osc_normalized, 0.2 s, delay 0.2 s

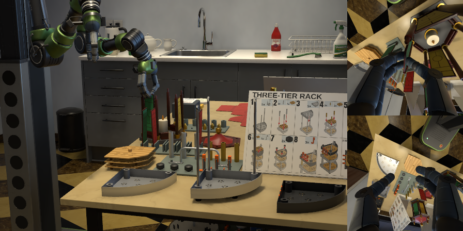R 402 -400 416, 0 0 -100, -49 87 0, 45, tips 0 -31 145, 12 31 147, -12 31 147. L 444 28 206, 12 -27 -95, 52 84 -17, 0, tips 0 8 144, 12 -7 146, -12 -7 146. Base. Camera 1209 -2120 639, -29 93 -22, 96 29 -2

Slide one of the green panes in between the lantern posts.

[0.000, 0.000, 0.000, 0.000, 0.000, 0.000, 0.28, 0.000, 0.000, 0.000, 0.000, 0.000, 0.000, 0.000, 0.000, 0.000, -0.003, -0.004, -0.029, 0.001, -0.006, 0.000, 1.00, 0.000, 0.000, 0.000, 0.000, 0.000, 0.000, 0.000, 0.000, 0.000, 0.000, 0.000, 0.000]
